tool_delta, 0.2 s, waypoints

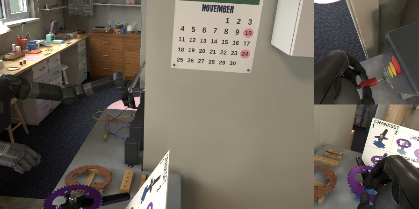R -384 555 843, 37 86 35, 93 -31 -20, 7, tips 17 31 106, 18 62 108, 6 44 74, -10 40 66, -22 39 60. L -113 709 1728, 36 87 -33, -4 -34 -94, 2, tips 17 -35 106, 19 -58 107, 7 -45 62, -11 -43 55, -22 -42 51. Base. Camera 1578, 1 36 93, 100 -4 0

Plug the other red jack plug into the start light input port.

R499501501500500501501t499500500i500500500m500500500r500500500l500500500 L504502502500499500498t501489495i501511493m500500500r500500500l500500500 B500499500
